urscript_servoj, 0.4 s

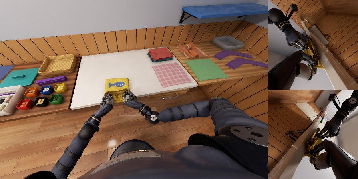R joints 40 45 -97 119 -74 -50 22, 464 -48 841, 100 2 10, -2 100 0, 1, tips 16 42 122, 23 58 125, 6 58 125, -10 43 56, -22 42 51. L joints -16 29 -26 121 -9 2 -67, 461 102 841, 99 2 10, -2 100 0, 1, tips 16 -41 123, 23 -57 125, 7 -57 125, -10 -43 56, -22 -41 51. Torso joints 629. Base. Head -11 53. Camera 122 -15 1332, 59 -12 -80, -20 -98 0
servoj([0.7026, 0.7925, -1.6881, 2.0722, -1.2848, -0.8655, 0.3885]) # right
rq_move(252) # right
set_thumb([0.016, 0.042, 0.122]) # right
set_index([0.023, 0.058, 0.125]) # right
set_middle([0.006, 0.058, 0.125]) # right
set_ring([-0.010, 0.043, 0.056]) # right
set_little([-0.022, 0.042, 0.051]) # right
servoj([-0.2807, 0.4992, -0.4495, 2.1085, -0.1560, 0.0344, -1.1754]) # left
rq_move(253) # left
set_thumb([0.016, -0.041, 0.123]) # left
set_index([0.023, -0.057, 0.125]) # left
set_middle([0.007, -0.057, 0.125]) # left
set_ring([-0.010, -0.043, 0.056]) # left
set_little([-0.022, -0.041, 0.051]) # left
set_torso([0.629])
set_base([0.000, 0.000, 0.0000])
set_head([-0.1990, 0.9306])

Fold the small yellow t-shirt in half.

servoj([0.6961, 0.7905, -1.7198, 2.0364, -1.4304, -0.8942, 0.4522]) # right
rq_move(255) # right
set_thumb([0.017, 0.056, 0.116]) # right
set_index([0.022, 0.048, 0.121]) # right
set_middle([0.006, 0.050, 0.121]) # right
set_little([-0.021, 0.042, 0.051]) # right
servoj([-0.3540, 0.4164, -0.4044, 2.0828, -0.2154, 0.1475, -1.2451]) # left
rq_move(255) # left
set_thumb([0.017, -0.057, 0.116]) # left
set_index([0.022, -0.049, 0.122]) # left
set_middle([0.006, -0.048, 0.120]) # left
set_ring([-0.010, -0.044, 0.055]) # left
set_little([-0.021, -0.041, 0.051]) # left
